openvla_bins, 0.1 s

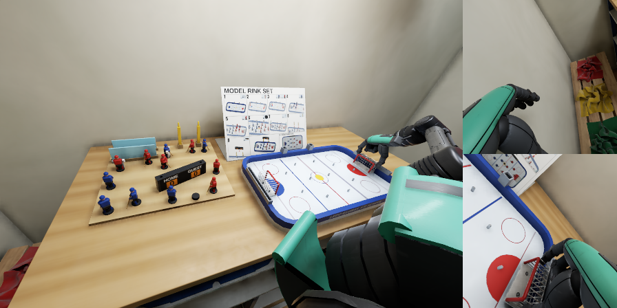R 564 20 719, 7 78 63, -35 -57 75, 46, tips 15 5 124, 15 87 126, 6 45 62, -10 43 56, -22 42 51. L -522 265 -116, -10 82 56, 71 46 -54, 96, tips 15 12 123, 21 -106 124, 4 -106 125, -13 -107 122, -28 -104 102. Base. Head -46 29. Camera 438, 10 -82 -56

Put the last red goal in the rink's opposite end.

128 129 129 128 128 128 83 128 128 128 128 128 128 128 128 128 128 128 128 128 128 128 128 128 128 128 128 128 255 128 128 128 128 128 128 128 128 128 128 128 128 128 128 128 128 128 128 128 128
